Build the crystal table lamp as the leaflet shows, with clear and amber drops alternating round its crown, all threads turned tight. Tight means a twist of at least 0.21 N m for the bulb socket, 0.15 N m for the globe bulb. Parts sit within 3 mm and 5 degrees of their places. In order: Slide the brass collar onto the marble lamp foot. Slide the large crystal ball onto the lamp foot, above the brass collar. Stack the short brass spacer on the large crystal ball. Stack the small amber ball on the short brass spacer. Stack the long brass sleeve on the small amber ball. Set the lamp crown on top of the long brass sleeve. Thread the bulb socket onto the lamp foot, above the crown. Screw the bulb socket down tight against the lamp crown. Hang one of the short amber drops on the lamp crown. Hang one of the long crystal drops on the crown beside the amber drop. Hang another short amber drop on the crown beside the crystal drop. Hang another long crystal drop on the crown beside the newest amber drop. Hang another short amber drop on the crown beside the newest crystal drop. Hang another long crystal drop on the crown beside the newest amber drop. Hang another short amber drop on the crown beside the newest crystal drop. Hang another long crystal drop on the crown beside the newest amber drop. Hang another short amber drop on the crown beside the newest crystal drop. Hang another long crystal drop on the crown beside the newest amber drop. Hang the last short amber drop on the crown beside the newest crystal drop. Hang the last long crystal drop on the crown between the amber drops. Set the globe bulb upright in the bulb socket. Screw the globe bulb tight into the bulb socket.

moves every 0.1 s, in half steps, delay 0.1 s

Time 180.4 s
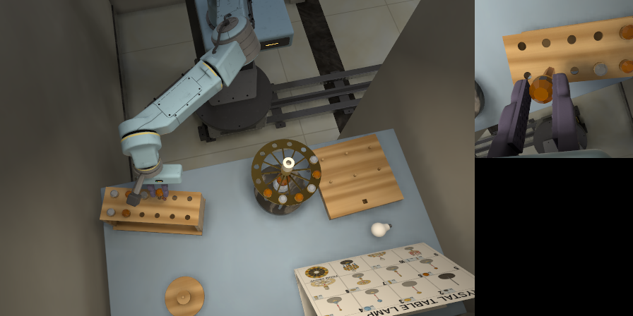C569 R451728314501591459400500498021e503679396

R604480537500492500500
R603484535500492500500
R604484537503490501500
R604486537503490501500
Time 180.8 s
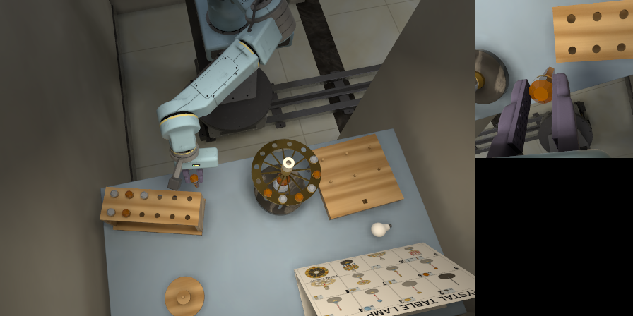C569 R473724322503592460400500491021e523671406

R606486536500492500500
R604486537500492500500e574482554
R601488536500492500500
R606490536500492500500
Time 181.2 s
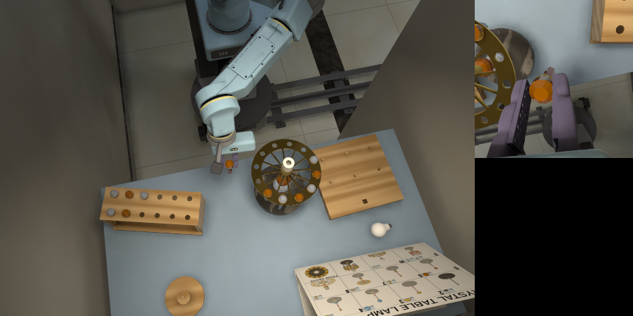C569 R497721330506591460401500485021e539666418

R605490534500492500500
R606490536502490499500
R604494537502490499500
R603494535500492500500e554502558
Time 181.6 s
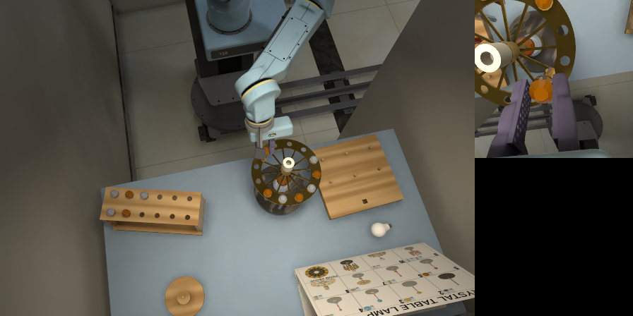C569 R520719338509592461402500478021e551663431

R603496533500492500500e551508555
R597498531500492500500e545506551
R575498525500494500500e531504539
R552498515499494498500e520504527
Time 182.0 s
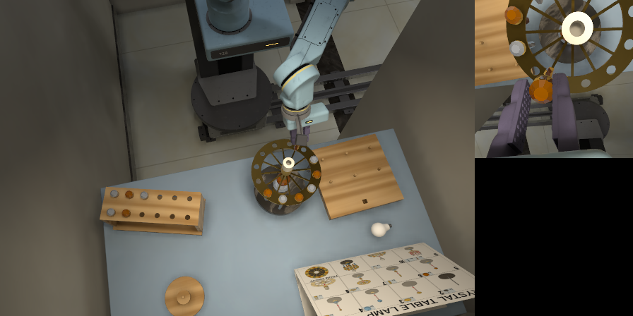C569 R540718345511592461404500473021e561665442

R526500506e510502513
R508500503
hold
hold
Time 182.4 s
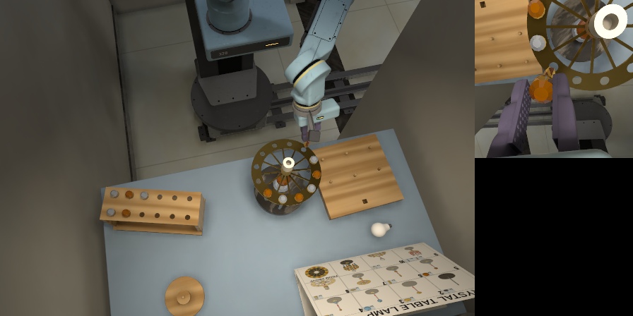C569 R543718346512591461404500471021e562665443

R498516501503500503500
R499532503
R501536502503500503500
R501538502
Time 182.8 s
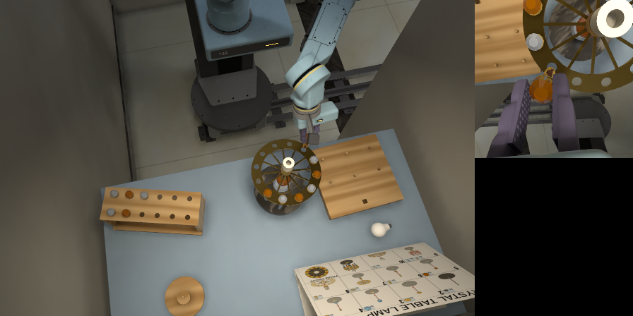C569 R543724347510592463404499471021e563667442

R500546500
R500554500
R498556501
R498554501
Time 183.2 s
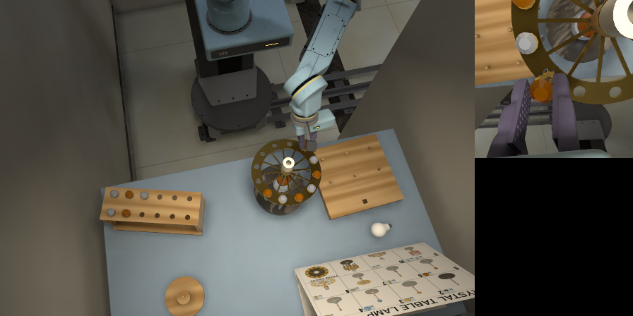C569 R543735347510593463404499471021e565672440

R500540500
R500528500
R500512500
R500504500500500500510
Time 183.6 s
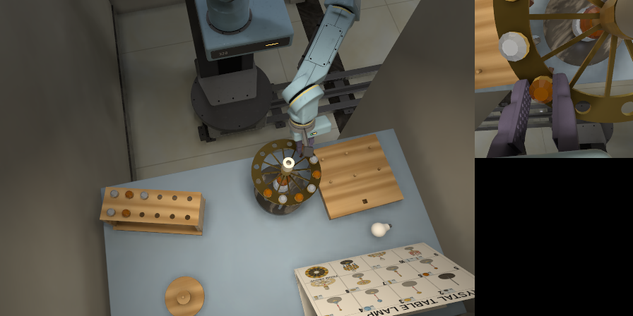C569 R543741347510592463404499471021e567675439

hold
hold
hold
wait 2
R497484499
